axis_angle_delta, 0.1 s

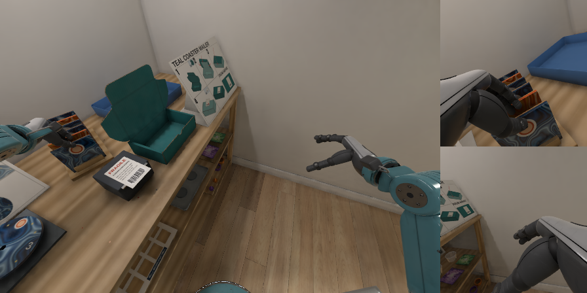R 446 -335 126, 53 50 -69, 78 -61 15, 96, tips 15 -12 123, 21 106 124, 4 106 125. L 598 405 132, 37 -11 -92, -77 -59 -24, 17, tips 15 -31 125, 21 -63 125, 4 -62 125. Base. Camera 179 -12 484, 68 -10 -73, -14 -99 0

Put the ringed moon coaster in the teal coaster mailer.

right position: 0.0 0.0 0.0
left position: 0.0 0.0 -1.4; gripper: 1.1; thumb: 0.0 -0.5 0.0; index: 0.0 0.3 0.0; middle: 0.0 0.3 0.0
base: 0.0 0.0 0.0
